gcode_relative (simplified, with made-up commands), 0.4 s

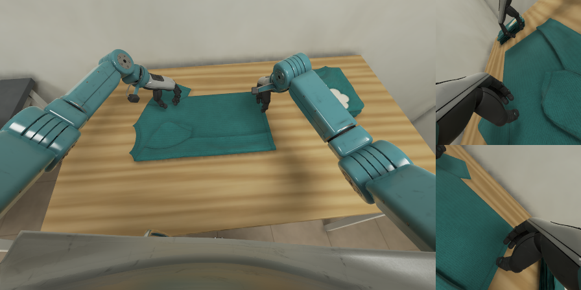R 604 -128 867, -12 -1 -99, 98 15 -12, 32, tips 15 23 124, 21 70 126, 4 70 126. L 610 203 848, 0 0 -100, -56 83 0, 22, tips 15 -30 123, 21 -66 125, 4 -68 125. Base. Camera 118 3 1400, 51 2 -86, 5 -100 0

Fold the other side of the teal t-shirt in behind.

T1 G91 G1 X20.0 Y3.0 Z0.3 A0.1 B-2.2 C0.0 S31.6
T2 G91 G1 X13.0 Y7.2 Z9.6 A0.1 B-0.1 C13.7 S30.4
